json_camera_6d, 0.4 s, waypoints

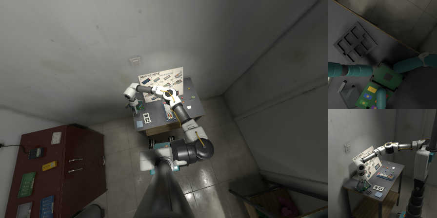R -276 13 1153, 2 48 88, -27 -84 46, 36, tips 0 -22 166, 23 11 167, -23 11 167. Base. Camera 1069, 0 -36 -93
{"arm": {"position": [-0.276, 0.013, 1.153], "rotation": [-0.963, 0.246, -0.109, -0.268, -0.844, 0.465], "gripper": 0.036, "thumb": [0.000, -0.022, 0.166], "index": [0.023, 0.011, 0.167], "middle": [-0.023, 0.011, 0.167]}, "base": [0.000, 0.000, 0.000]}

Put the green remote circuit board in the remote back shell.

{"arm": {"position": [-0.252, -0.003, 1.120], "rotation": [-0.989, 0.138, -0.045, -0.143, -0.876, 0.461], "gripper": 0.021, "thumb": [0.000, -0.022, 0.165], "index": [0.018, 0.011, 0.165], "middle": [-0.018, 0.010, 0.166]}, "base": [0.000, 0.000, 0.000]}
